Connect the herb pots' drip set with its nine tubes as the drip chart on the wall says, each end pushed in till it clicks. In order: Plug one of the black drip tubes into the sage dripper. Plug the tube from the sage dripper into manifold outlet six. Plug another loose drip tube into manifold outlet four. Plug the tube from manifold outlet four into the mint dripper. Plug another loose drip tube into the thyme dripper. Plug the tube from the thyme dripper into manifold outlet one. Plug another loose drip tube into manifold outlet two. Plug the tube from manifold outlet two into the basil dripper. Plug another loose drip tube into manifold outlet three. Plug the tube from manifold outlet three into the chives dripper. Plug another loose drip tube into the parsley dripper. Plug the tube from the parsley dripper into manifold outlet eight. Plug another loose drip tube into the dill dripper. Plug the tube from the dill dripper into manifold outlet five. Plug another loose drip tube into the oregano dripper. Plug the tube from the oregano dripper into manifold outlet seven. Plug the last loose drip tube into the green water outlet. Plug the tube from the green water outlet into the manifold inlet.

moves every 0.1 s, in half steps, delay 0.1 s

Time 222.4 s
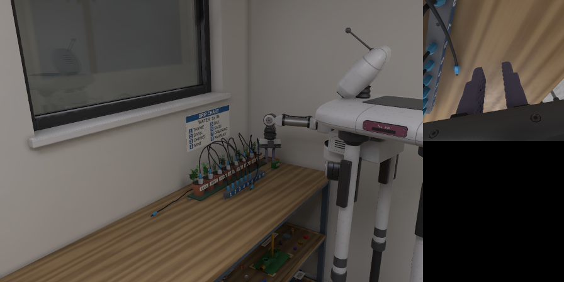C516 R574665703498598482600500493023e657611675

R430544477460544512500
R431558491460544515500
R443566497463540517500e485576510
R456564498470536516500e499568503
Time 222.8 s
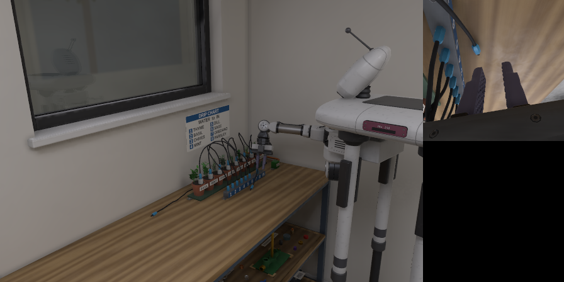C516 R560673697483589458593500462023e650623679

R471552496477528513500e508556497
R484540494485520510500e516544494
R492520496493510507500
R501512497
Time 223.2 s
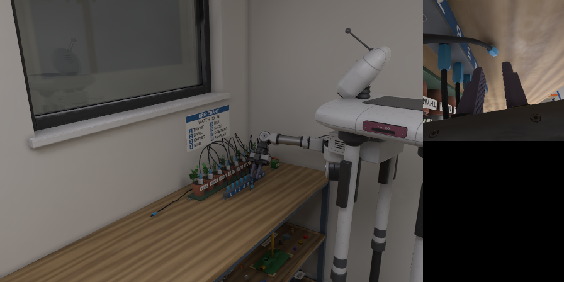C516 R553684696466579448583500444023e650635679

hold
R500500500500500500500
R500500500
R499500498
R498504497507494496500
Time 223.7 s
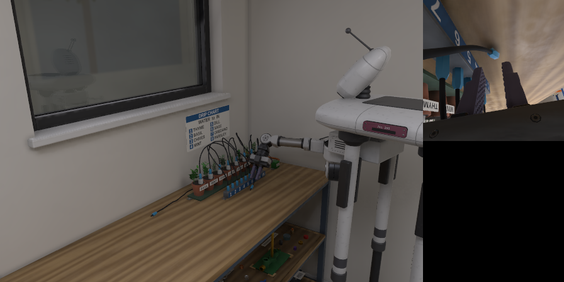C516 R553685696464577448582500443023e651637679

R494508492513488491500
R489514483522480486500
R487522480523476484500
R487530480519482489500
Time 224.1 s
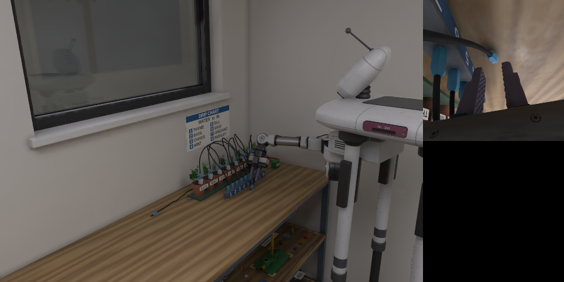C516 R552687694474585454587500451023e648634679

R491536482513490494500
R495530489
R497520492
hold
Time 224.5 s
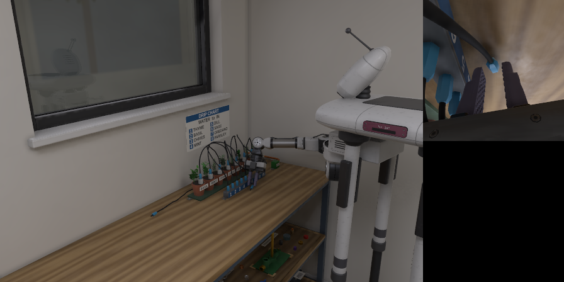C516 R550693691480589459590501457023e645633680

hold
hold
hold
R501508502
R503512501496500498500
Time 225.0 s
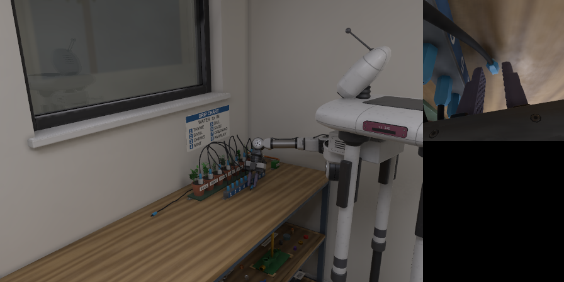C516 R550694690480589460590501457023e645633680

R503514501
R502514499
hold
R502510499496500498477
